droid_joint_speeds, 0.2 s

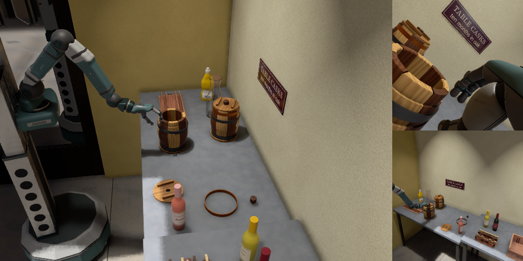R joints 27 35 118 -41 0, 620 -274 213, 46 -24 -86, 76 -39 52, 40, tips 15 19 124, 24 74 125, 6 74 125. Torso joints 733. Base. Camera 306 -1668 1169, 29 76 -58, 93 -36 1

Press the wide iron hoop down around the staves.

[0.00, 0.32, -0.05, -0.27, 0.00, 0.59, 0.000, 0.000, 0.000, 0.000, 0.000, 0.000, 0.000, 0.000, 0.000, 0.000, 0.000, 0.000, 0.00]
